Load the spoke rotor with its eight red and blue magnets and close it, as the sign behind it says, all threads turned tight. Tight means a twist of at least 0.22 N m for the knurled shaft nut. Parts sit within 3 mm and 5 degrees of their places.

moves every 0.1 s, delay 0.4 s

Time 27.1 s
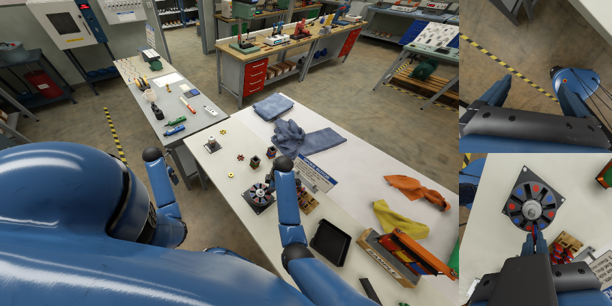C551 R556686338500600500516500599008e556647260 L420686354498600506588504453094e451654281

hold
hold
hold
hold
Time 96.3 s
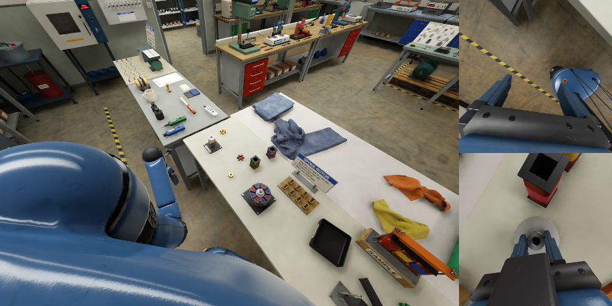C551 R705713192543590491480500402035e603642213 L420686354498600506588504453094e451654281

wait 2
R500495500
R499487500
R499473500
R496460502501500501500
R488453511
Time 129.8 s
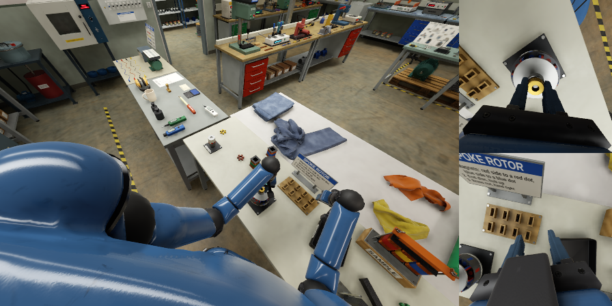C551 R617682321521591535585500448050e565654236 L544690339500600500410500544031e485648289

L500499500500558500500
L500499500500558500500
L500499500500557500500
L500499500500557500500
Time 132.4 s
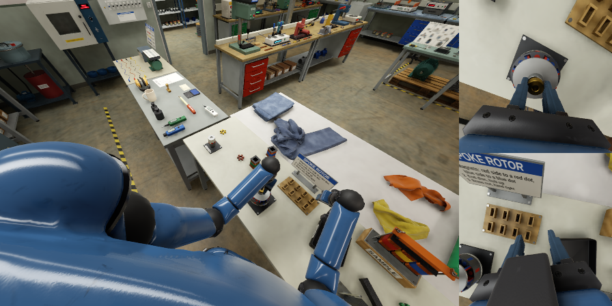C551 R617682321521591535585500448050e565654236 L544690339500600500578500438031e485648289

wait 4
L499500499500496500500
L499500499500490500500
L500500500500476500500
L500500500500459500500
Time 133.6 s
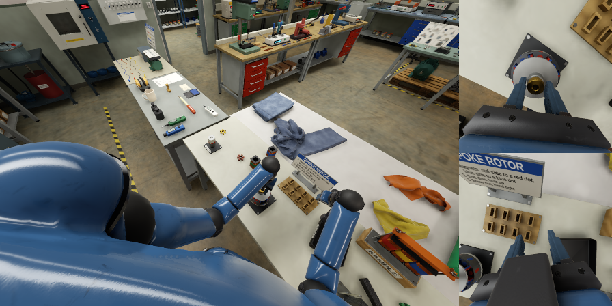C551 R617682321521591535585500448050e565654236 L544690339500600500592500461038e485648289

L500500500500443500500
L500500500500443500500
L500499500500442500500
L500499500500442500500
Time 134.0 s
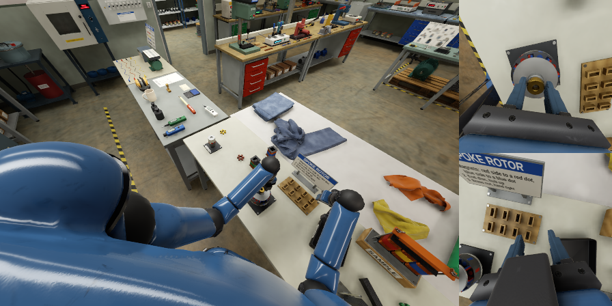C551 R617682321521591535585500448050e565654236 L544690339500600500590500543038e485648289

L500500499500443500500
L500500499500443500500
L500500500500443500500
L500499500500442500500
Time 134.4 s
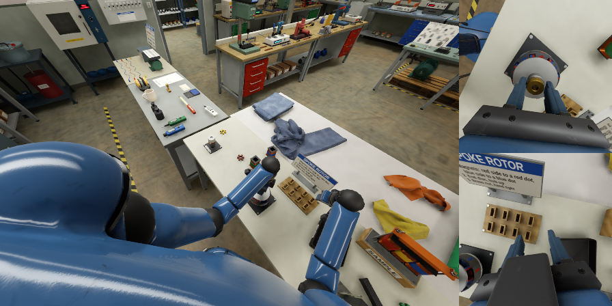C551 R617682321521591535585500448050e565654236 L544690339500600500514500599038e485648289

L500499500500442500500
L500500500500443500500
L499500500500443500500
L499500500500442500500
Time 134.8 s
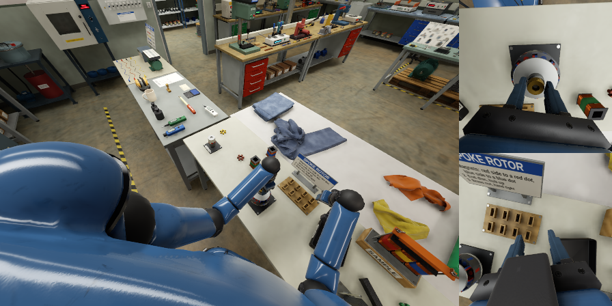C551 R617682321521591535585500448050e565654236 L544690339500600500442500581038e485648289

L500500500500442500500
L500500500500443500500
L500499500500443500500
L500499500501443500500
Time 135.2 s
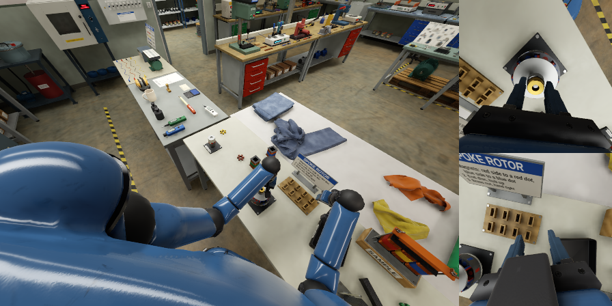C551 R617682321521591535585500448050e565654236 L544690339500600500400500508038e485648289

L500500500501442500500
L500500499500442499500
L500500499500443499500
L500500500500445500500
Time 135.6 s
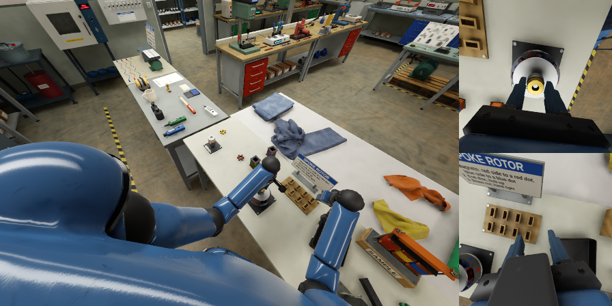C551 R617682321521591535585500448050e565654236 L544690339499600500430499428038e485648289

L500500500500454500462
L500499500500469500500
L500499500500483500500
hold
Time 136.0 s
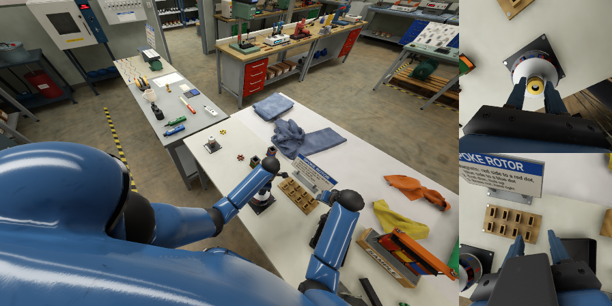C551 R617682321521591535585500448050e565654236 L544690339500600500510500400038e485648289

L499500500500503500500
L499500500500510500500
L499500500500524500500
L500500500500541500500
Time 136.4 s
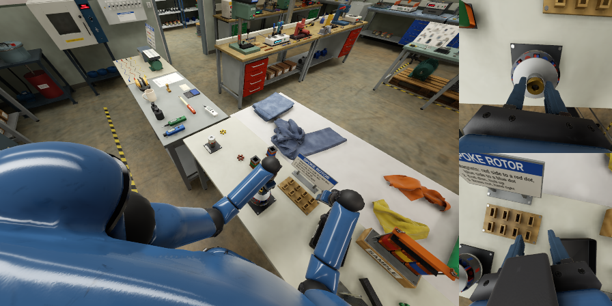C551 R617682321521591535585500448050e565654236 L544690339500600500549500413033e485648289

L500500500500552500500
L500500500500556500500
L499500500500557500500
L499500500500557500500
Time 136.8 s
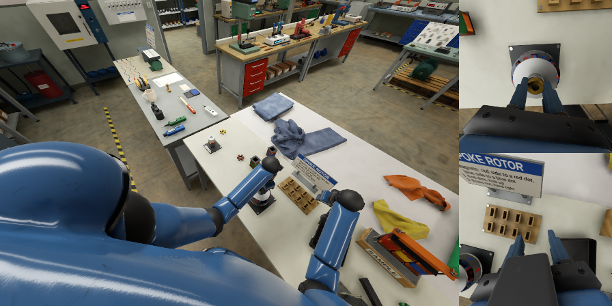C551 R617682321521591535585500448050e565654237 L544690339500600500514500401031e485648289

L499500500500557500500
L500500500500558500500
L500500500500558500500
L500500500500558500500
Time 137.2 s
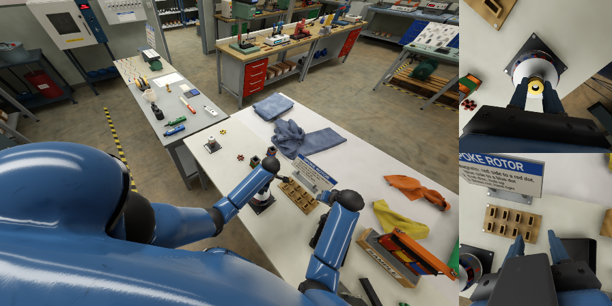C551 R617682321521591535585500448050e565654236 L544690339500600500443500418031e485648289

L500500500500558500500
L500500500500558500500
L500500500500557500500
L500500500500557500500
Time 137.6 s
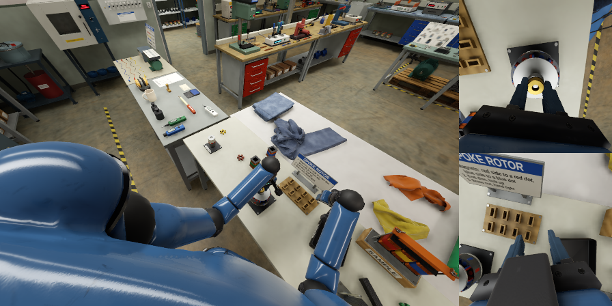C551 R617682321521591535585500448050e565654237 L545690339500600500400500492031e485648289

L500500500500557500500
L500500500500558500500
L500500500500558500500
L500500500500557500500
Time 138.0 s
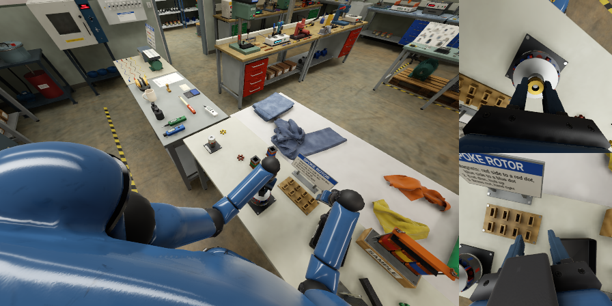C551 R617682321521591535585500448050e565654236 L544690339500600500430500571031e485648289

L500500500500557500500
L500500500500558500500
L500500500500558500500
L500500500500557500500
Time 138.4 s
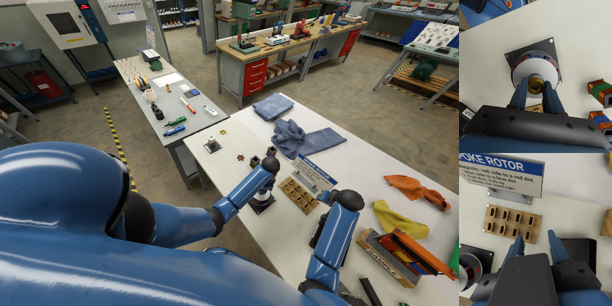C551 R617682321521591535585500448050e565654236 L544690339500600500509500600031e485648289

L500500500500557500500
L500500500500558500500
L500500499500557500500
L500500499500556500500
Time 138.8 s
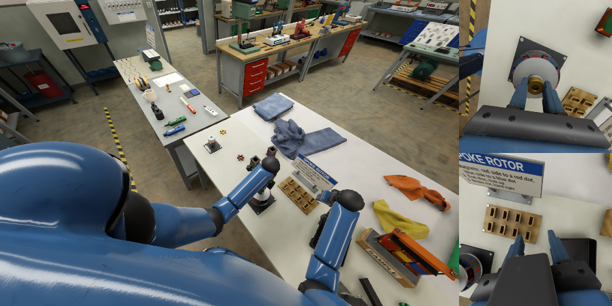C551 R617682321521591535585500448050e565654236 L544690339500600500582500557031e485648289

L500500499500547500500
L500500500500531500500
L500500500500517500500
hold
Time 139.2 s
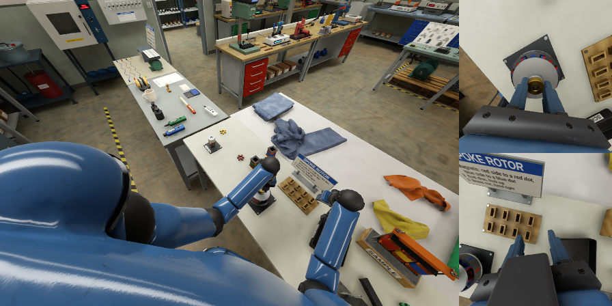C551 R617682321521591535585500448050e565654236 L544690339500600500597500474031e485648289

hold
hold
hold
hold
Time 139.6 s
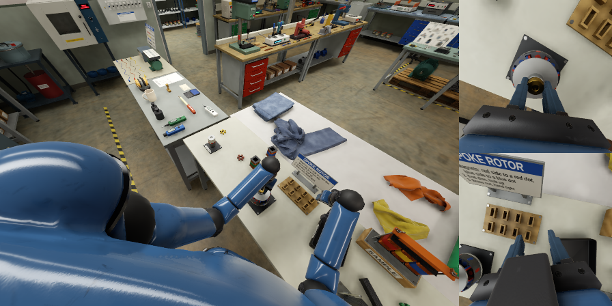C551 R617682321521591535585500448050e565654237 L544690339500600500579500438031e485648289

L500501500
hold
hold
L500501500500501500510
L500501500500501500507
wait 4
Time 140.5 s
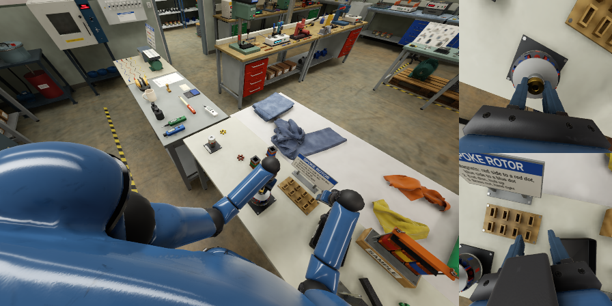C551 R617682321521591535585500448050e565654237 L545690340500600500578500438034e485648289

L499499499500496500500
L499500499500489500500
L500500500500476500500
L500500500500460500500
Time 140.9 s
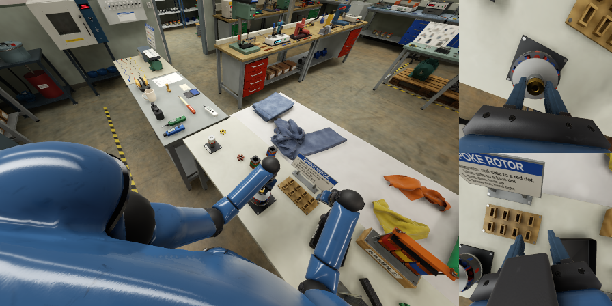C551 R617682321521591535585500448050e565654236 L544691339500600500578500437038e485648289

L500499500500448500500
L500500500500444500500
L500500500500443500500
L500500500500442500500
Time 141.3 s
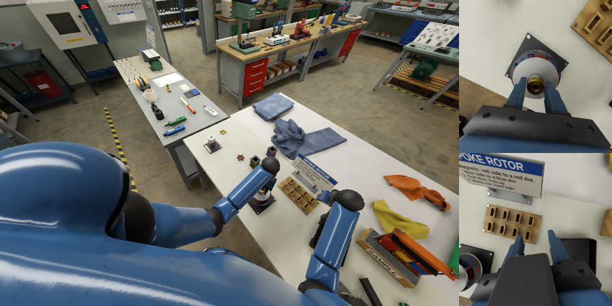C551 R617682321521591535585500448050e565654236 L544691339500600500595500470038e485648289

L500499500500442500500
L500499500500442500500
L500500500500442500500
L500500500500443500500
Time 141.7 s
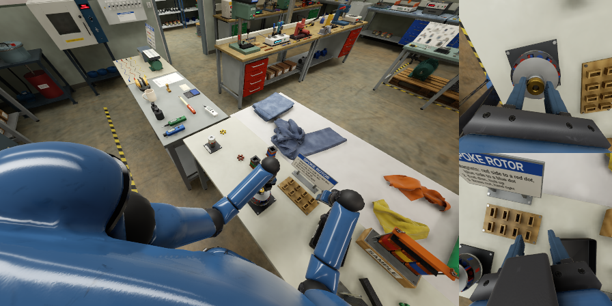C551 R617682321521591535585500448050e565654236 L544691339500600500590500543038e485648289

L500500500500443500500
L500500500500444500500
L500500499500453500462
L500499499500469500500
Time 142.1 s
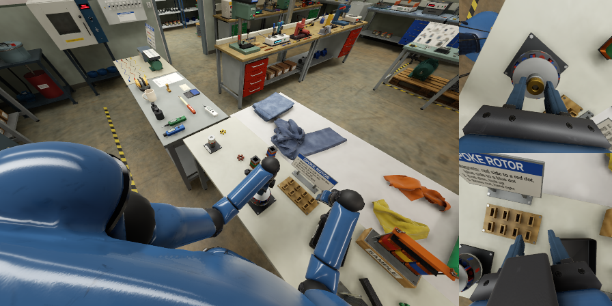C551 R617682321521591535585500448050e565654236 L544691339500600500514500599038e485648289

L500499500500484500500
L500500500500494500500
L499500500500502500500
L500500500500510500500
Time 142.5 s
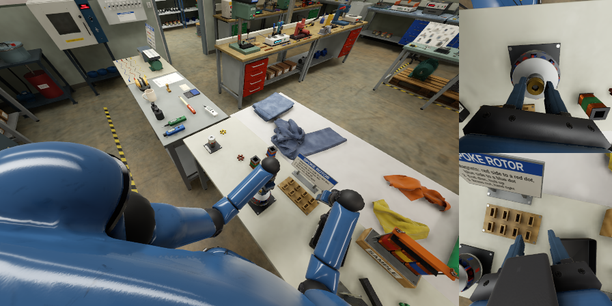C551 R617682321521591535585500448050e565654236 L544691339500600500448500585038e485648289

L500500500500524500500
L500500500500540500500
L499500500500551500500
L499500500500555500500
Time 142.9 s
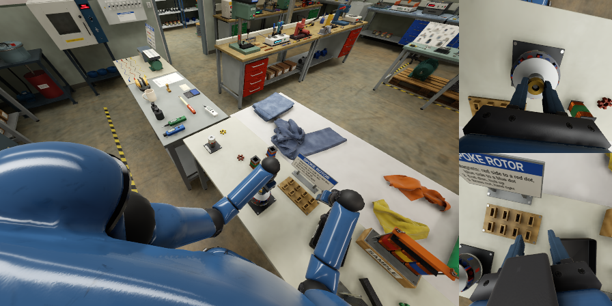C551 R617682321521591535585500448050e565654236 L544691339500600500449500586031e485648289

L500500500500554501500
L500500500500555501500
L500500500500546500500
L500500500500531500500
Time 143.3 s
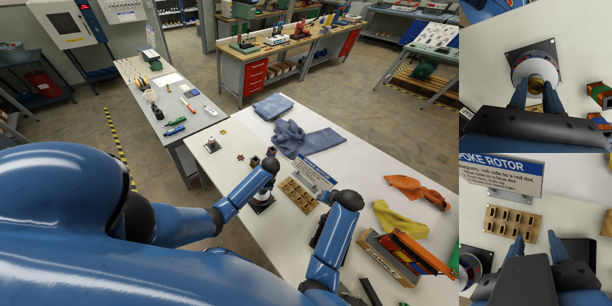C551 R617682321521591535585500448050e565654236 L544691339500600500504500600031e484648289

L500500499500518500500
L500500499500508500500
hold
hold
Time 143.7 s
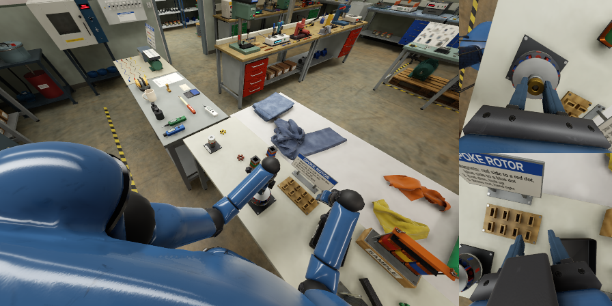C551 R617682321521591535585500448050e565654236 L544691339500600500568500574032e485648289

L500500500500508500500
L500500500500516500500
L500500500500519500500
L500500500500518500500
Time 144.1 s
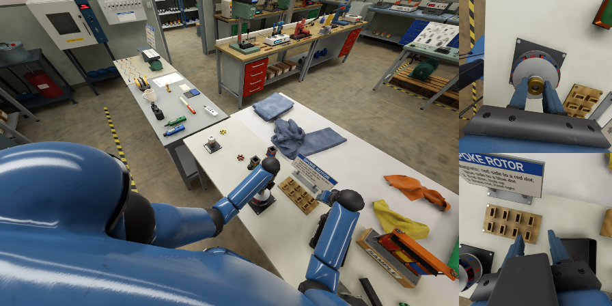C551 R617682321521591535585500448050e565654236 L544691339500600500575500566031e485648289

L500500500500512500500
hold
hold
L500500499500503500515
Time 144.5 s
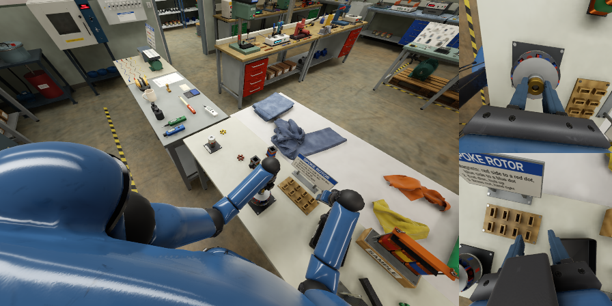C551 R617682321521591535585500448050e565654237 L544691339500600500587500549031e485648289

hold
hold
hold
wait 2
L500499500
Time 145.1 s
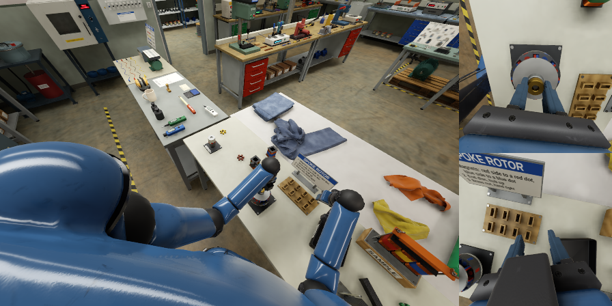C551 R617682321521591535585500448050e565654236 L544691339500600500590500544031e485648289

L500495501
L500489501
L499478501501500498500
L497468502503499496500
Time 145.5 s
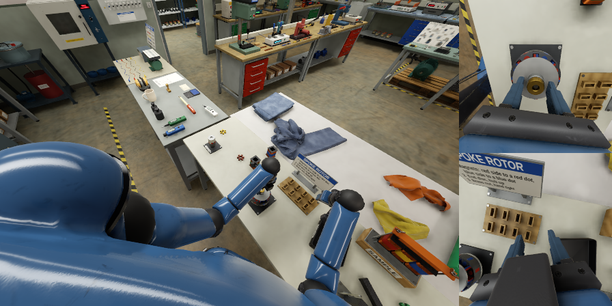C551 R617682321521591535585500448050e565654237 L544691339500600500591500542046e485648289

L491468506506497495500
L484474511509494493500
L477485515511492489500
L474494518513491487500
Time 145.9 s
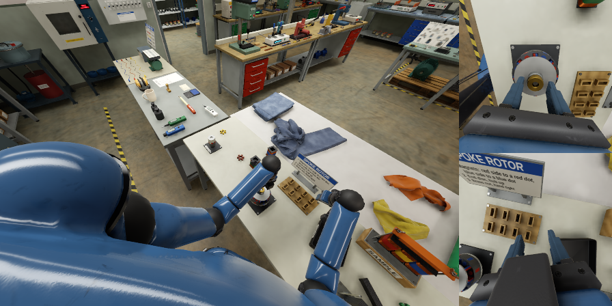C551 R617682321521591535585500448050e565654236 L544682340503600502590496543046e484648289

L475498517512491487500
L480498513510493489500
L489499508506496493500
L496500503503499497500
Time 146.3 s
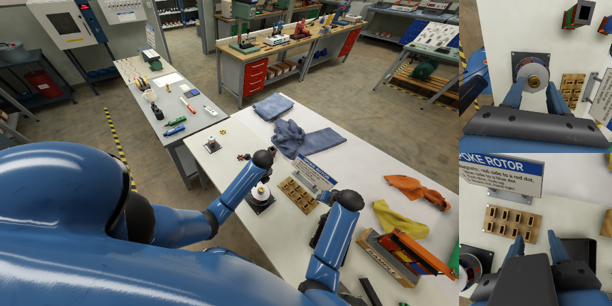C551 R616682321521591535585500448050e565654236 L536674345515598517585479549046e475652283

hold
hold
L500500500
hold
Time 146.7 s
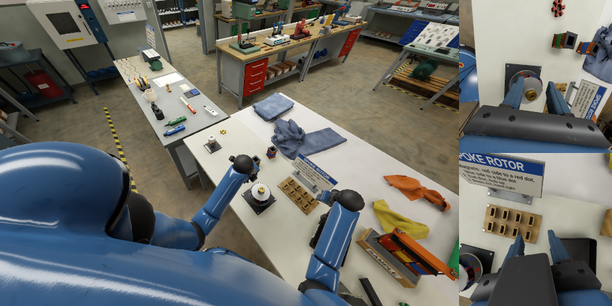C551 R617681321521591535585500448050e565654237 L530674350526592530576461552046e468654277

hold
hold
hold
hold
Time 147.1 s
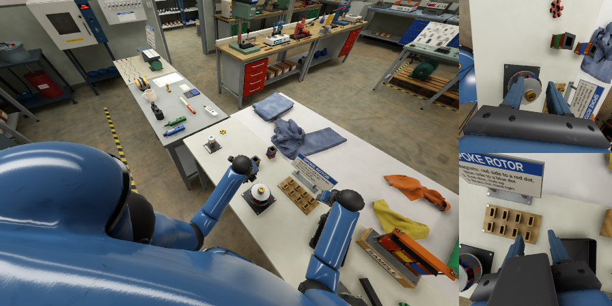C551 R617682321521591535585500448050e565654236 L529674350526592531576461552046e467654277

hold
hold
hold
hold
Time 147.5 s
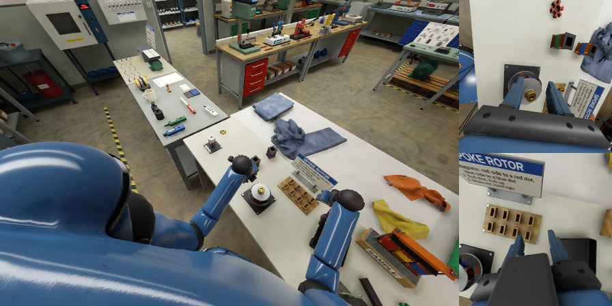C551 R617682321521591535585500448050e565654236 L529674350526592531576461552046e467654277

hold
hold
hold
hold
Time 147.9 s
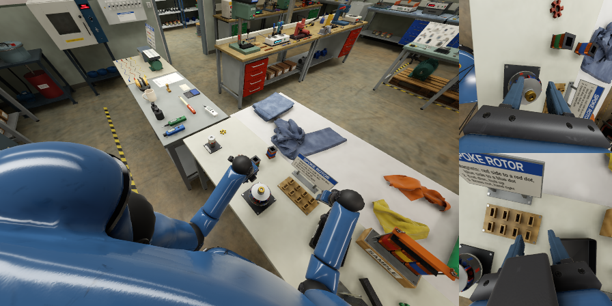C551 R617682321521591535585500448050e565654236 L529674350526592531576461552046e467654277

hold
hold
hold
hold
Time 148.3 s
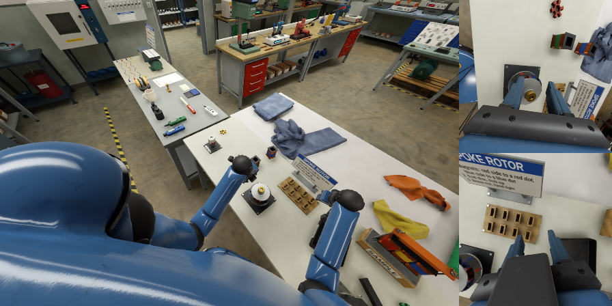C551 R617682321521591535585500448050e565654236 L529674350526592531576461552046e467654277

done
